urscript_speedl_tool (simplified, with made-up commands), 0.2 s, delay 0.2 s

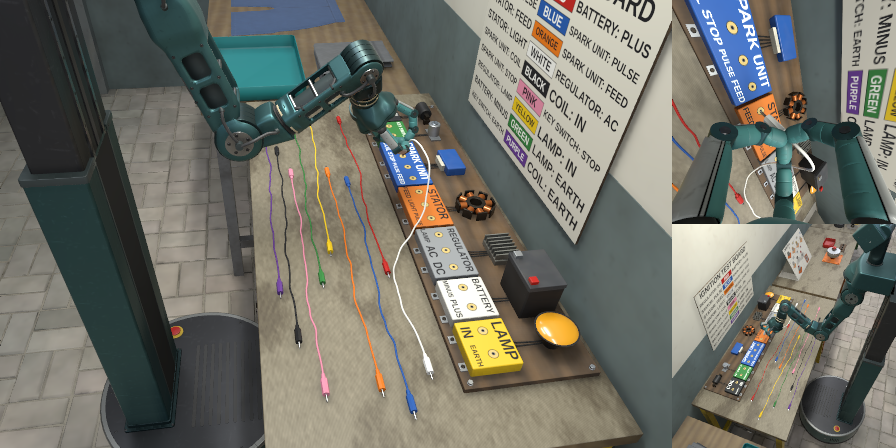R 169 599 978, 68 73 8, 63 -52 -58, 0, tips 0 -5 134, 9 5 137, -9 5 137. Base. Camera 755, 2 65 76, 100 -3 0

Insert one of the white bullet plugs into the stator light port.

speedl(in_tool([-0.057, 0.035, 0.043, -0.09, 0.04, -0.71]), a=5)
rq_move(255)
set_thumb([0.000, 0.000, 0.000])
set_index([0.000, 0.000, 0.000])
set_middle([0.000, 0.000, 0.000])
set_base([0.000, 0.000, 0.00])
